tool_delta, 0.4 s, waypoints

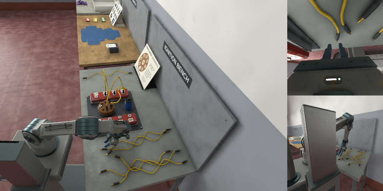R -170 1148 638, -58 81 -12, 21 1 -98, 24. Base. Camera 1210, 6 71 71, 100 -9 0

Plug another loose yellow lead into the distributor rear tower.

R520512545511490515500
